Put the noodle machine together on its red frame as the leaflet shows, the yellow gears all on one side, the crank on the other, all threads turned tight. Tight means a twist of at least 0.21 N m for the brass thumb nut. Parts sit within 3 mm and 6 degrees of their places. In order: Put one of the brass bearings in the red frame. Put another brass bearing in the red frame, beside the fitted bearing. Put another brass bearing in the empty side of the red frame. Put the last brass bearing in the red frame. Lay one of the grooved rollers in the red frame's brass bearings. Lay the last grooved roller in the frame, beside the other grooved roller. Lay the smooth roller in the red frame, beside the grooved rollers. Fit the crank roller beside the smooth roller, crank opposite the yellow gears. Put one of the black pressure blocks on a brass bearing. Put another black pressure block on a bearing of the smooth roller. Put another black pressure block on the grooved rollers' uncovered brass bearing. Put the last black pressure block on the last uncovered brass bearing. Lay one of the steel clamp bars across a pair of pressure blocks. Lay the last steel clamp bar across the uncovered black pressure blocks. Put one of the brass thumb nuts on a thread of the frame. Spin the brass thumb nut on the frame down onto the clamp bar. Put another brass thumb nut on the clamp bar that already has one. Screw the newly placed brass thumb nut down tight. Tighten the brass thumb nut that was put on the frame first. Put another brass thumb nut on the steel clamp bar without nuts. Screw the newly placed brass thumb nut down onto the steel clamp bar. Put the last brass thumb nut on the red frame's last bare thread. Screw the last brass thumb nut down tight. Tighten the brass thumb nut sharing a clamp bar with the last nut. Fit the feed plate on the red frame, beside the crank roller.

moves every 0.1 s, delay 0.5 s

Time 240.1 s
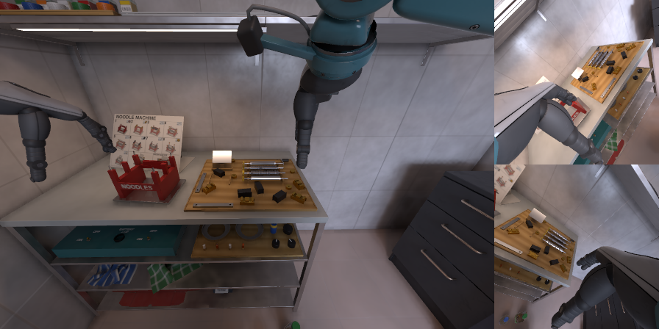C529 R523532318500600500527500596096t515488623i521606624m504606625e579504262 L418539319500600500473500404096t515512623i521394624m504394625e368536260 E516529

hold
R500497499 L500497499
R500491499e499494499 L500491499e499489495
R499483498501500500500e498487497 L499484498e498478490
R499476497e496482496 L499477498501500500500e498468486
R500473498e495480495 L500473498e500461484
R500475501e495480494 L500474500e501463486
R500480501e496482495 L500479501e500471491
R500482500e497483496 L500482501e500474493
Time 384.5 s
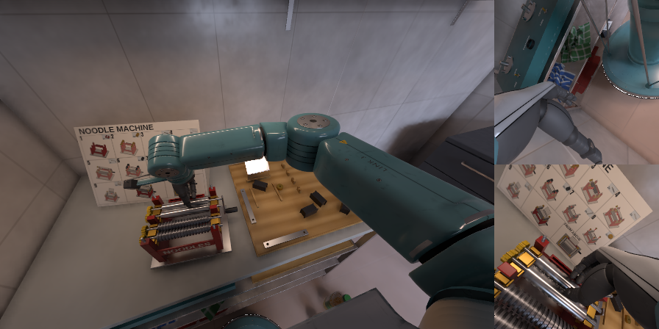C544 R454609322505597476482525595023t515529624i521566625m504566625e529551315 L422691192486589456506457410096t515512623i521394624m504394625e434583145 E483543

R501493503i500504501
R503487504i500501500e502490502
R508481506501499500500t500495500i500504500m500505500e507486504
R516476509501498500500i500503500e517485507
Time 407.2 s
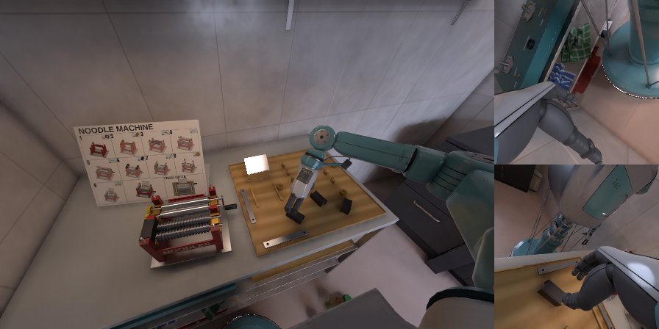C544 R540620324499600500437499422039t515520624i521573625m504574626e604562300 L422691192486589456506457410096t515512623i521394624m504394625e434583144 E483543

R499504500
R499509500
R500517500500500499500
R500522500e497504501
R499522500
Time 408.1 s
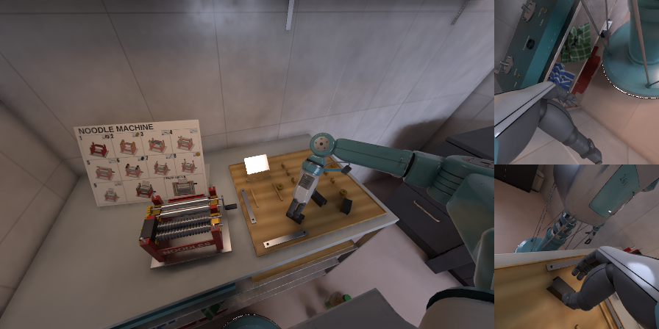C544 R542627323500600500438500422039t515520624i521573625m504574626e605564299 L422691192486589456506457410096t515512623i521394624m504394625e434583144 E483543

R500501500
Rt500502500i500498500m500497500
Rt500508500i500493500m500491500
Rt500512500i500489500m500489500
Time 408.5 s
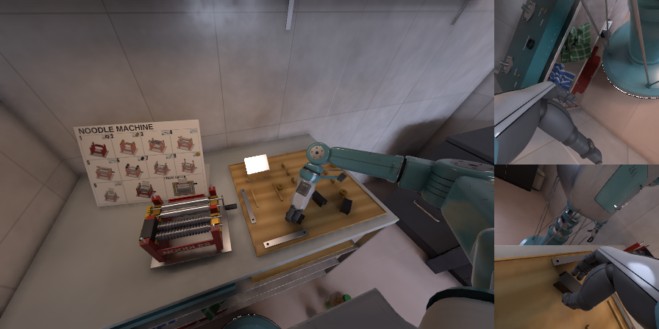C544 R541634323500600500438500422039t515520624i521573625m504574626e603566300 L422691192486589456506457410096t515512623i521394624m504394625e434583144 E483543

Rt500505499i500497499m500498499
Rt500498500i500499500m500499499
Rt501507498i500495499m500496498
Rt501516496i500489498m500492498
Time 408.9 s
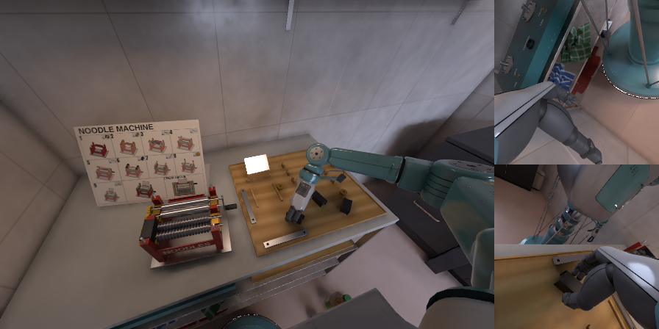C544 R541635323500600500438500422036t515521624i521572625m504572626e603567300 L422691192486589456506457410096t515512623i521394624m504394625e434583144 E483543

Rt502524493i500485496m500491498
hold
Ri499486495m500492497
Rm500491497
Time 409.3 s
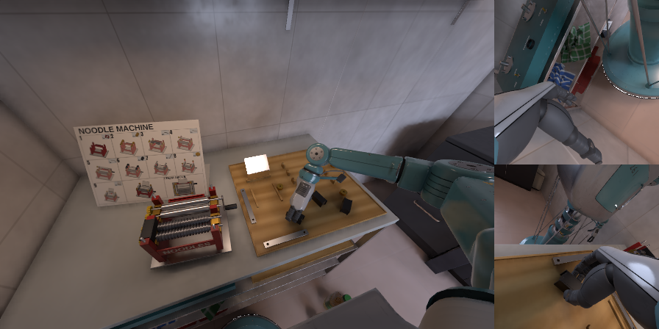C544 R541635323500600500438500422026t515526624i521566625m504566625e603567300 L422691192486589456506457410096t515512623i521394624m504394625e434583144 E483543

hold
hold
R500497500
R499494500
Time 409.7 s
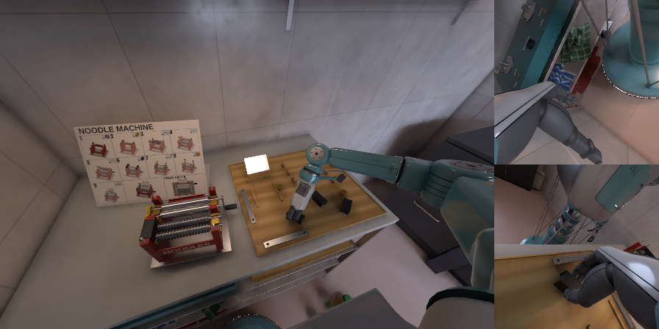C544 R541634323500600500438500422022t515528624i521564625m504564625e603567300 L422691192486589456506457410096t515512623i521394624m504394625e434583144 E483543

R498487499500501500500
R495481498500502500500
R486474496501504501500
R477469493501507501500
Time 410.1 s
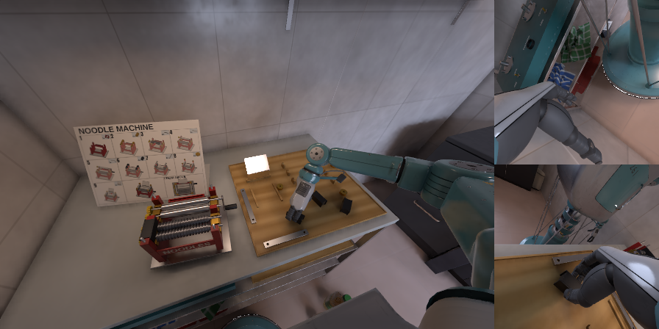C544 R541634323500600500438500422022t515527624i521564625m504564625e603567300 L422691192486589456506457410096t515512623i521394624m504394625e434583144 E483543

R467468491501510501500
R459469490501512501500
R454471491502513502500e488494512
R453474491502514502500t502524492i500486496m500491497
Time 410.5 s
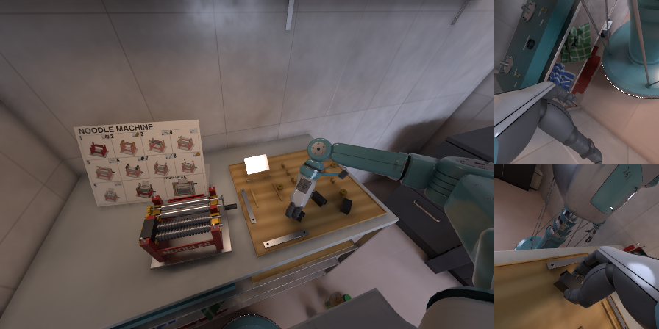C544 R540628323500600500436500423022t515527624i521564625m504564625e604565300 L422691192486589456506457410096t515512623i521394624m504394625e434583144 E483543

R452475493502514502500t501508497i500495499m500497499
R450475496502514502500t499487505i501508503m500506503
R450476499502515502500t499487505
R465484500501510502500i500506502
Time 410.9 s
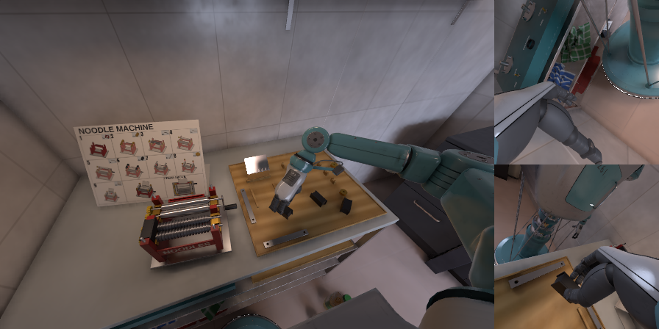C544 R524614319499600503425501434004t516538621i520556622m504559624e603562302 L422691192486589456506457410096t515512623i521394624m504394625e434583144 E483543

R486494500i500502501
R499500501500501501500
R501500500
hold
